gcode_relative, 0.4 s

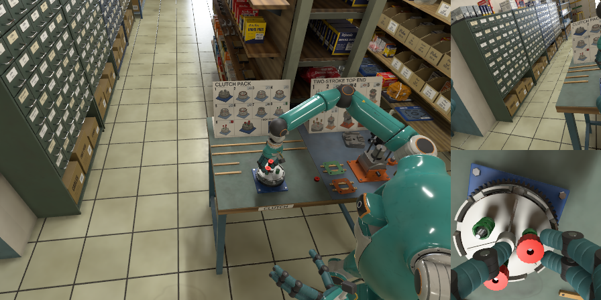R 527 -170 108, 1 -1 -100, 69 72 0, 26, tips 0 -22 145, 12 21 146, -12 21 146. L 360 335 337, 81 -58 -7, -56 -75 -36, 126, tips 0 75 145, 12 -74 147, -12 -74 147. Base. Camera 445 679 1011, 23 -68 -70, -93 -36 4

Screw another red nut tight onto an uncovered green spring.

T1 G91 G1 X1.8 Y0.2 Z0.2 A-0.3 B1.1 C47.0 S25.2
